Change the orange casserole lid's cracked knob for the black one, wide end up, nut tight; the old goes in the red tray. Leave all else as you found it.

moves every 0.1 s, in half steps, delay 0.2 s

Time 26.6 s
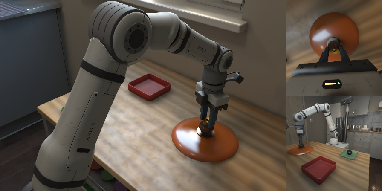C533 R555642431500600500521500402035e492544376

R500498500500622500500
R500500500500622500500
R500500500502622501500
R500500500502620501500
R500498500502620501500
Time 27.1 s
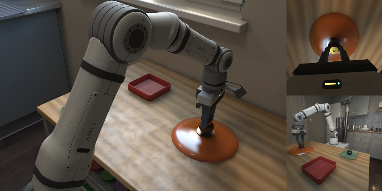C533 R555642430500600500426500433035e492544376

R500500500499620502500
R500500500499622502500
R500500500499622502500
R500498500502620501500
R500498500502620501500
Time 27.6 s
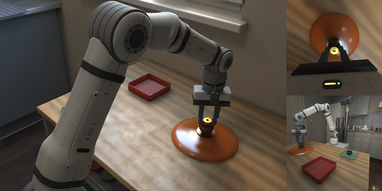C533 R555642431500600500405500530035e492544376

R500500500502620501500
R500500500499622502500
R498500499499622502500
R500500500500622500500
R500500500502620501500
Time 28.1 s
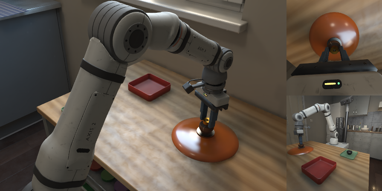C533 R555642431500600500477500597035e492544376

R500498500502620501500
R500500500502620501500
R500500500500620500500
R500500500500622500500
R500500500501622503500
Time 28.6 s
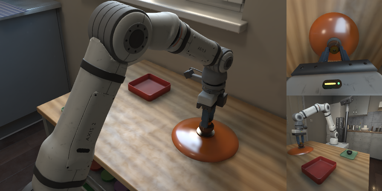C533 R555642431500600500572500569035e492544376

R498500499502620501500
R501498498500620500500
R500498500500620500500
R500500500502614501480
R500500500502580501500
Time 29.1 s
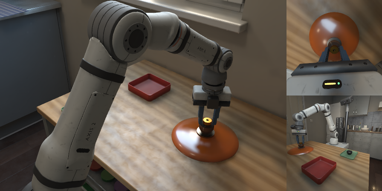C533 R555641431500600500596500472035e492544376

R500498500500542500500
hold
hold
hold
hold
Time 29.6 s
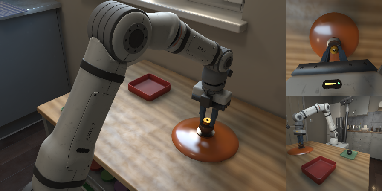C533 R555641431500600500579500439026e491544376

hold
R500500500500454500500
R500502500498408499500
R500502500498382499500
R500502500498380499500
R500502500500378500500
R500502500501378498500
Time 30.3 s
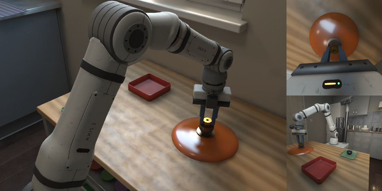C533 R555641431500600500600500504026e492544376

R500500500501380498500
R500500500499380497500
R500500500499378497500
R500500500501378498500
R498500499501378498500
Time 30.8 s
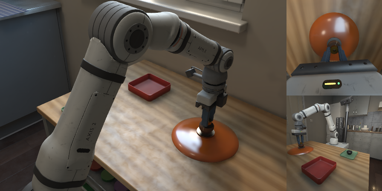C533 R555641431500600500546500589025e492544376

R498500499501380498500
R498500499501380498500
R498500499501380498500
R498500499501378498500
R498500499499378497500
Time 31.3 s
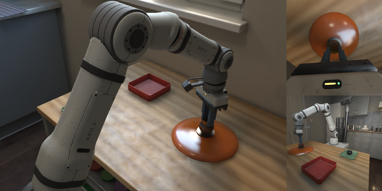C533 R555641431500600500447500585025e492544376

R499500497499378497500
R499500497499380497500
R499500497499380497500
R499500497499378497500
R501500498499378497500
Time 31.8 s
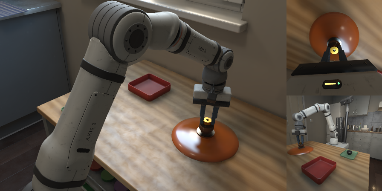C533 R555641431500600500400500497025e492544376

R501500498499380497500
R501500498499380497500
R501500498499378497500
R501500498499378497500
R501500498502380496500
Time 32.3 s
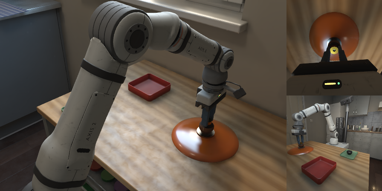C533 R555641431499600500452499412025e492544376

R501500498502380496500
R501500498501386498515
R501500498501420498510
R500500500501466498500
R500500500501532498500
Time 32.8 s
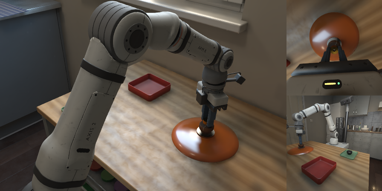C533 R555641430499600500543500410034e492544376

R500500500500586500500
R500500500500616500500
R500498500502622501500
R500500500502620501500
R500500500502620501500
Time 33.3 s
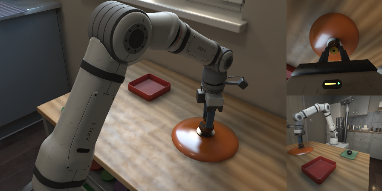C533 R555641431500600500480500402035e491544376

R500500500499620502500
R500498500499622502500
R500498500499622502500
R500500500502622501500
R498500499502620501500
